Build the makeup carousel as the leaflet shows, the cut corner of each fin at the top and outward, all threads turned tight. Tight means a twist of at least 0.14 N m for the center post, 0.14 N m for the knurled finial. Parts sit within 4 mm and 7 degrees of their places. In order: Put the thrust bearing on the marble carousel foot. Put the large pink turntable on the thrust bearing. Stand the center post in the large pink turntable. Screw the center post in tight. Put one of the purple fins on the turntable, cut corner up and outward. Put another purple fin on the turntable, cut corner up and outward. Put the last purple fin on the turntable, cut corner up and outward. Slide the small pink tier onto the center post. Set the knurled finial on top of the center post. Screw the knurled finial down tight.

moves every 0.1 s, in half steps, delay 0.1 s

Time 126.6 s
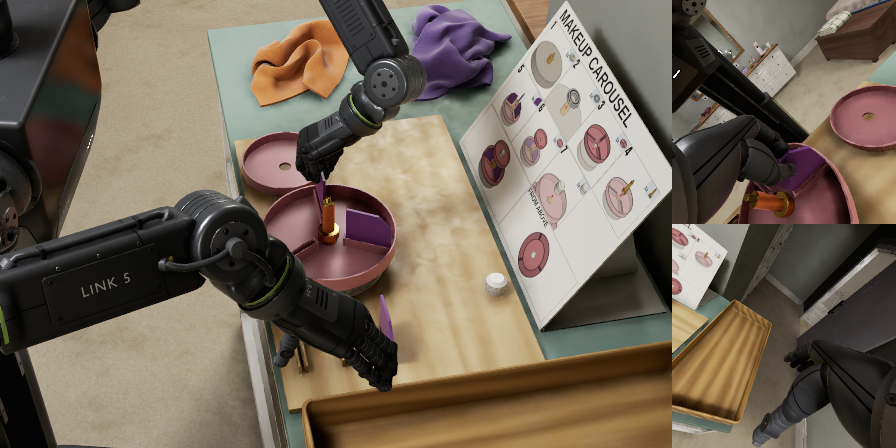C545 R500706411500600500600500493081t513490603i518589604m503590605r489590602l476588586e409658378 L494768547496600501599504509000t512468604i519455605m503457605r492464547l482465543e477681588

L497522502e506508491
L497520502
L498512501
L498506501
hold
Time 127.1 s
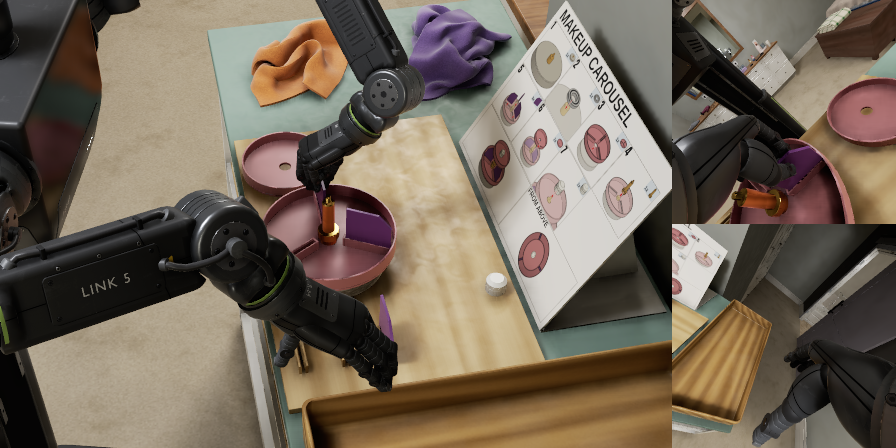C545 R500706411500600500600500493081t513490603i518589604m503590605r489590602l476588586e409658378 L494772547496600501599504510000t512468604i519455605m503457605r492464547l482465543e478683587

hold
hold
hold
hold
Lt499491497i500504498m501506497
Lt500498499i500501499m500501499
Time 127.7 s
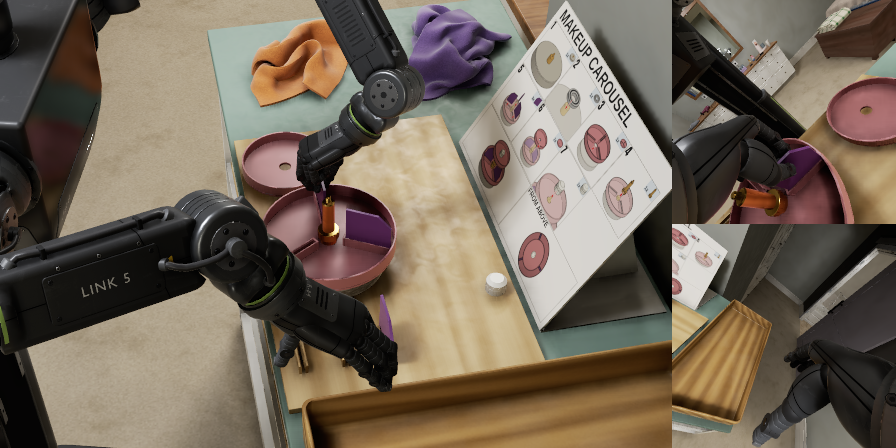C545 R500706411500600500600500493081t513490603i518589604m503590605r489590602l476588586e409658378 L494772547496600501599504510000t511468604i519455605m504457605r492464547l482465543e478683587

Lt500501500i500499500m500499500
Lt500501500i500498500m499499500
Lt500502500i500498500m499498500
Lt500502500i500497500m499498500
Lt500506500i500494501m500492500r500500501l500500501
Lt501504500m501492500r500500503l501502502
